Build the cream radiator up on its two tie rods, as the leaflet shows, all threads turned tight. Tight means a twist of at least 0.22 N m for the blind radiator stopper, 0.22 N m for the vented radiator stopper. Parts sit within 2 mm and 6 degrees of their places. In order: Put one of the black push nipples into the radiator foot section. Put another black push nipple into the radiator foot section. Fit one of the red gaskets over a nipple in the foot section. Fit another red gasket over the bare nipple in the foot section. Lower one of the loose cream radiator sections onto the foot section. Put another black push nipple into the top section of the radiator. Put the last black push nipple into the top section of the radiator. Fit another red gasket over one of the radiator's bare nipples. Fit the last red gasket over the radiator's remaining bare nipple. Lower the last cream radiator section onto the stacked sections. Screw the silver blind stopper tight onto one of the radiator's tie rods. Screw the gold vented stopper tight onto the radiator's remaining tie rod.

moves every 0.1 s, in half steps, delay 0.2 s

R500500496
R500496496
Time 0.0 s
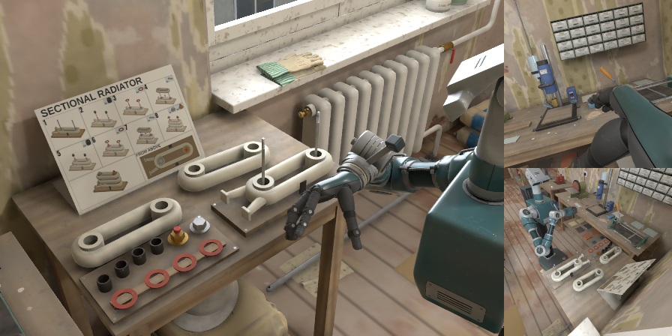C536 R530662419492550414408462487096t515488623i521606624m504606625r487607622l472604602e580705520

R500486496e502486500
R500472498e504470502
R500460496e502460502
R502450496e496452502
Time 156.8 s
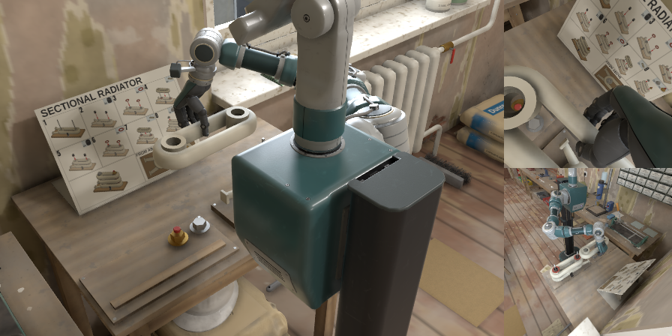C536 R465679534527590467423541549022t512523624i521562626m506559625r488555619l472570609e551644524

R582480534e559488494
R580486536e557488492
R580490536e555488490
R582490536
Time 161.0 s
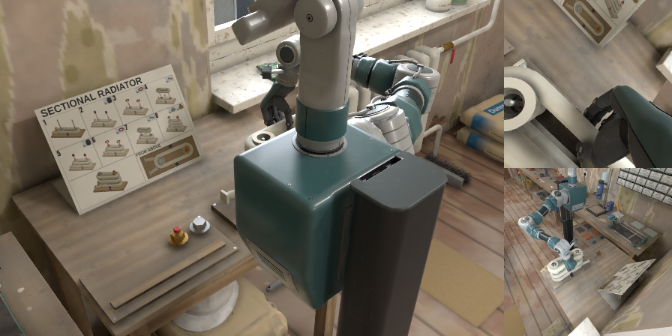C536 R518696559529588463429546553022t512523624i521562626m506559625r488555619l472570609e588642516

R500506498
R500506498
hold
hold
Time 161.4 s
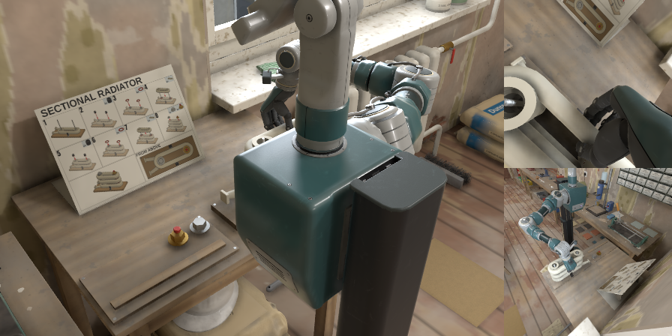C536 R518699559529588463429546553022t512523624i521562626m506559625r488555619l472570609e588643516

Rt503506499i500507500m500502499r500505500l500506500
Rt508480501m501507499r501507499
Rt512476500i499507499m502507499r502507499
Rt511478500i499509500m502507498r503507498
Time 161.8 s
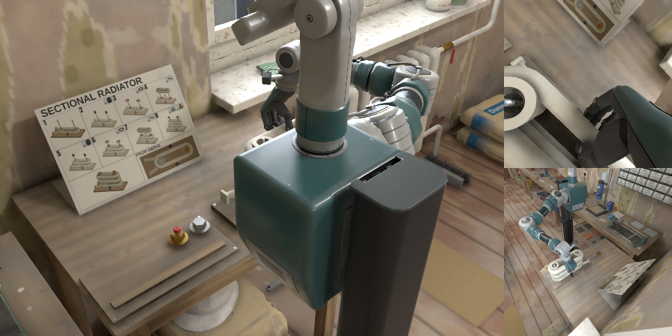C536 R518699559530588463429546553025t513523624i521565626m506561624r488558619l472573610e588643516

R500510496502500502500t499492499i500511500m500509500r500510501
Rt493501499i500510500m498511501r499513503
R502502494502500500500t492505500m497509502r498510503
Rt496505500i500502500m498505502r498506502
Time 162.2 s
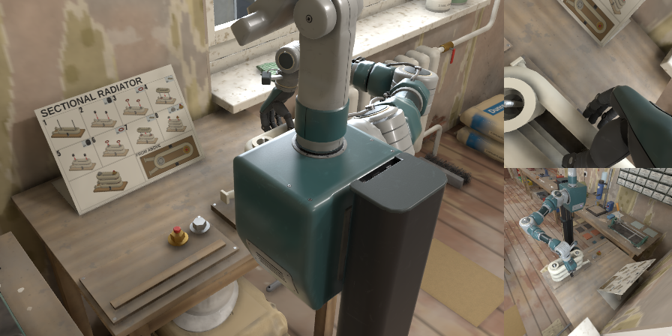C536 R518700559529588463429546553058t521501624i521576626m507571623r490568618l472576609e588644516

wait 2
Rt500501500m499499500r500501501
R500498498
R500496498
R496486500
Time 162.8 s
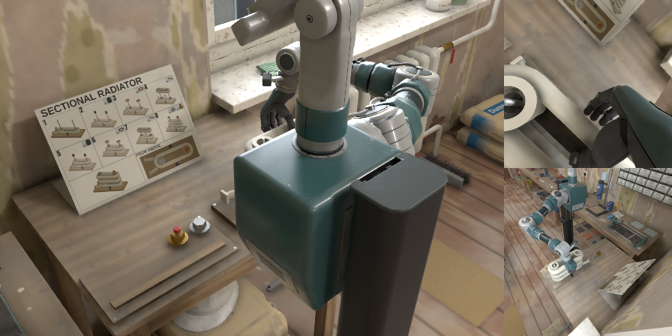C536 R518700559529588463429546553058t515506624i521580626m504578625r487577621l472576609e588644516

R494470502
R496448502
R500430498
R500418496
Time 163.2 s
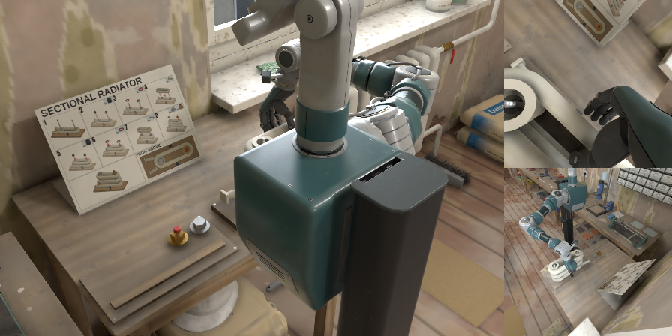C536 R517697559529588463429546553057t515506624i521580626m504578625r487578622l472576609e588643517

R500418496
R498432496
R498452496
R500474498
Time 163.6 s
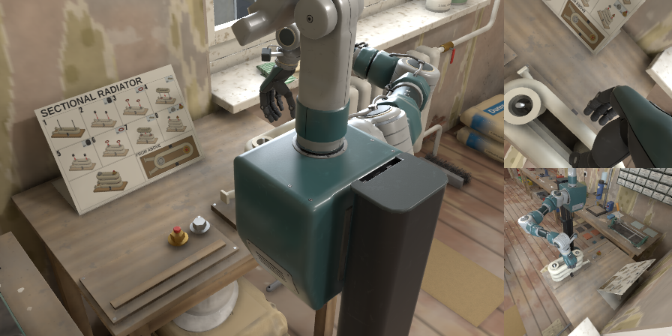C536 R517681560529588463429546553057t515506624i521580626m504578625r487578622l472576609e587639518

hold
hold
hold
hold
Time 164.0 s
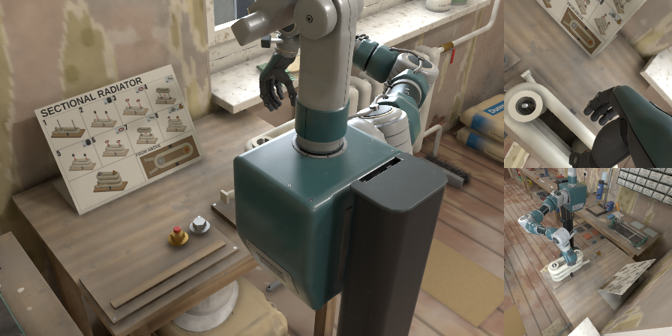C536 R517675560529588463429546553057t515506624i521580626m504578625r487578622l472576609e586638518

hold
R500500496
hold
R500500496
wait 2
R489500487502500502500t500505500i494499500m501481489r501480490l503484495
R476504474504498504500t500508500i494497500m502465456r502461458l507463473
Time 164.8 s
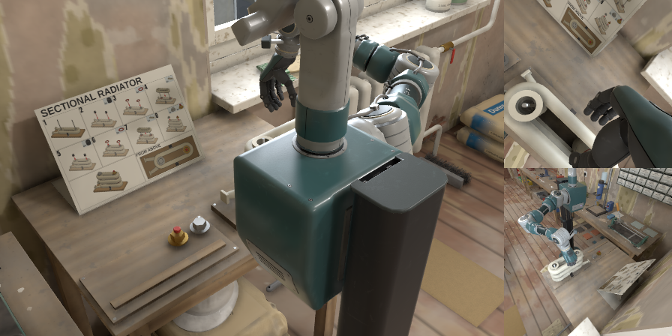C536 R517675560529588463429546553057t515506624i521580626m504578625r487578622l472576609e586638518

R459508457506494506500m502471451r502468446l506467451
R446512444508492507500t500502500i499500500
R435516433509492509500t500508500i500493499r501500483e496510500
R427516427511490511500t500503500i500499500l500502496e494506502
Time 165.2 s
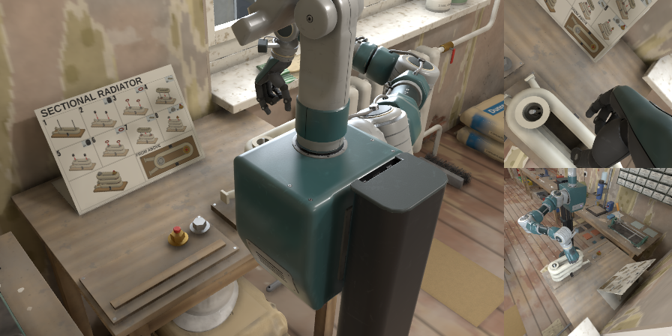C536 R513677555528590466427543553033t515513624i515578626m506544586r489540583l479540582e587639518

R425518422511490513500i500501500l500500499e488512503
R425520422511490513500
R425528424509490513500
R427534427511490513500
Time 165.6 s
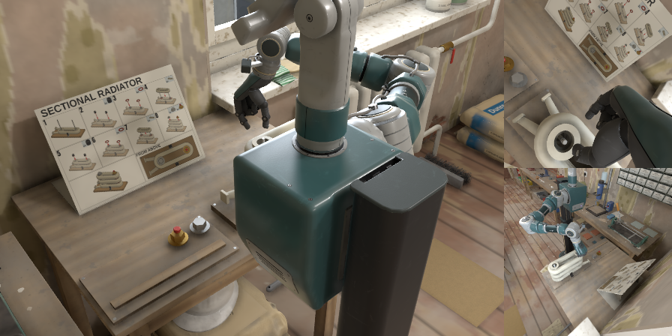C536 R498680541523594475420533550027t515517624i515576625m506544574r490540566l478539560e585641518

R433546431511490513500
R437554433511490513500
R442566438511488513500
R448574444511488513500
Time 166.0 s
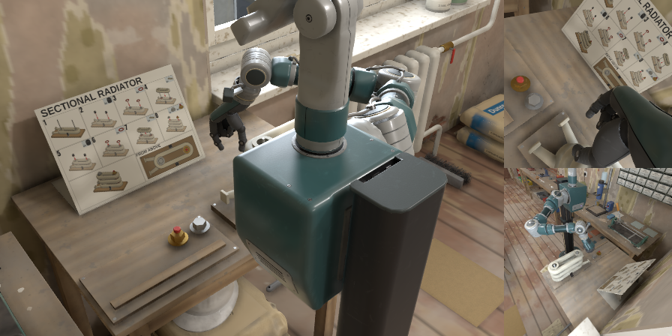C536 R483688526516597484414522546029t515517624i515577625m506544574r490540566l478539560e578647519

R453582451511490513500
R459586455511490513500e481546487
R463582459511492511500
R468570466511492509500
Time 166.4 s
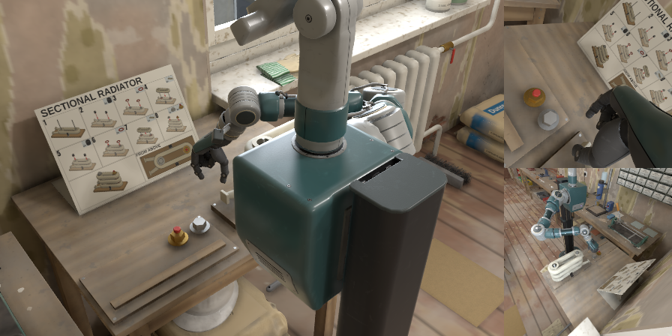C536 R471703515508599492409510540029t515517624i515578625m506544574r490540566l478539560e572657518

R476554472508494507500
R485536481504496506500
R493518489
hold
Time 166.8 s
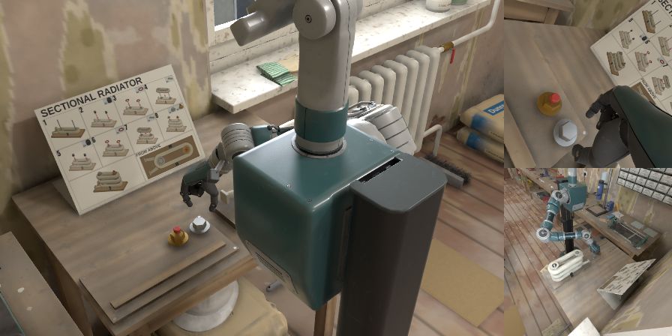C536 R464719508502600499406502535029t515517624i515578625m506544574r490540566l478539560e568666515

R498498498502500500500
R500498498
hold
hold
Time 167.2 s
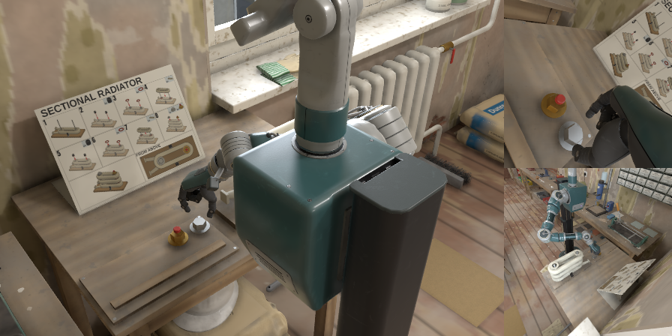C536 R463721507500600500406500535029t515517624i515578625m506544574r490540566l478539560e568668514

hold
R498512500
R496526502
R494534500
R496532500
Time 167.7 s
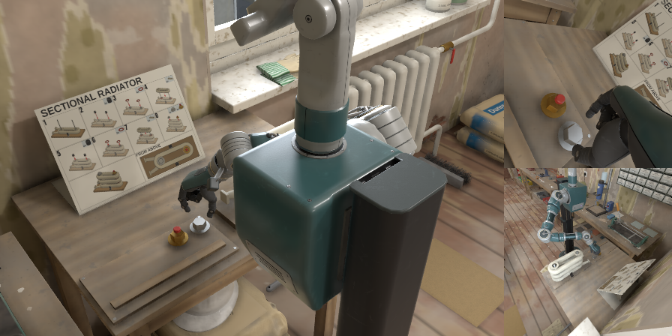C536 R463722507500600500406500535029t515517624i515578625m506544574r490540566l478539560e568668514

R498532498
R500526498
R500516498
hold
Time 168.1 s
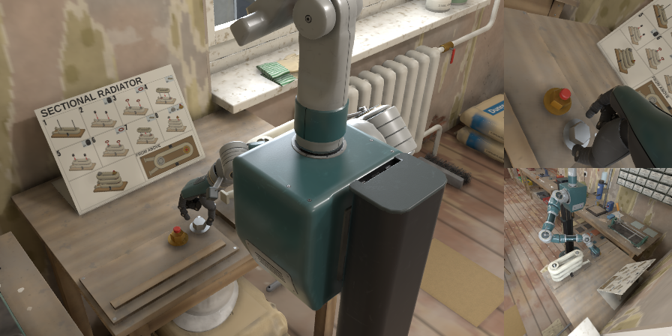C536 R462729508500600500406500535029t515517624i515578625m506544574r490540566l478539560e567671512

hold
hold
Rt500504500i500495500
hold
Rt500504500i500495500
